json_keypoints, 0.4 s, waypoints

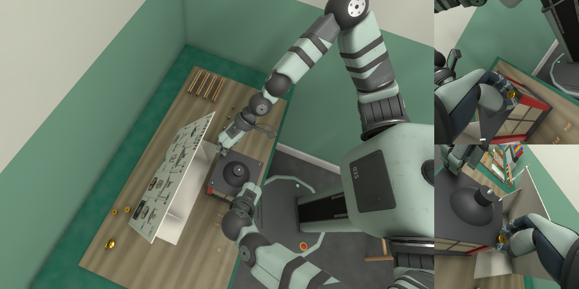R 495 -124 192, 5 5 -100, 76 64 7, 14, tips 11 25 104, 20 51 106, 4 52 105, -8 34 49. L 421 34 192, -3 -7 -100, 50 86 -8, 15, tips 13 -25 104, 20 -53 105, 5 -51 106, -8 -35 48. Base. Camera 572 147 880, -6 -38 -92, -100 -5 8
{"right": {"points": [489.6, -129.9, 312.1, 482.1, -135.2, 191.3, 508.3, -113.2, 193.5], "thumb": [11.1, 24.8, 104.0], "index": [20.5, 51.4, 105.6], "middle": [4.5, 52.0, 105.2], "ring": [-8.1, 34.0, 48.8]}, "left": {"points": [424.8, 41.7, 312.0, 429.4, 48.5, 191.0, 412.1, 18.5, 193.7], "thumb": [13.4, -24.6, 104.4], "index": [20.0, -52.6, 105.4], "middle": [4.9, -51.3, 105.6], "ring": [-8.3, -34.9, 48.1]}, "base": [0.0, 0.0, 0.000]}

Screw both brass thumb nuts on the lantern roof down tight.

{"right": {"points": [487.2, -123.9, 311.5, 484.8, -124.3, 191.1, 504.9, -125.3, 192.4], "thumb": [15.0, 36.4, 101.0], "index": [19.1, 44.7, 103.4], "middle": [4.4, 45.6, 102.6], "ring": [-8.1, 35.1, 47.1]}, "left": {"points": [428.2, 36.5, 312.3, 430.2, 36.0, 191.9, 410.5, 30.0, 193.4], "thumb": [12.3, -36.0, 100.5], "index": [19.1, -47.3, 103.2], "middle": [4.8, -45.2, 103.3], "ring": [-8.3, -34.9, 48.0]}, "base": [0.3, 0.2, 0.000]}
